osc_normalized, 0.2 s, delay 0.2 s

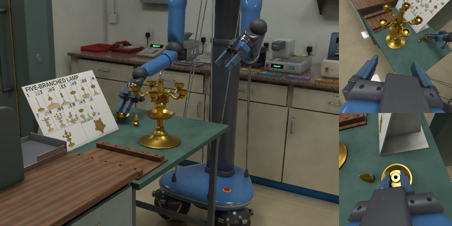R 539 -229 52, 70 4 -71, 6 -100 0, 27. L 443 255 324, 56 -44 -71, -62 -78 0, 94. Base. Camera 2198 1083 673, -81 -51 -28, -54 84 2

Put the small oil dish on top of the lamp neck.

[0.043, 0.109, 0.267, 0.011, -0.003, 0.036, 1.00, 0.000, 0.000, 0.000, 0.000, 0.000, 0.000, -1.00, 0.000, 0.000, 0.000]
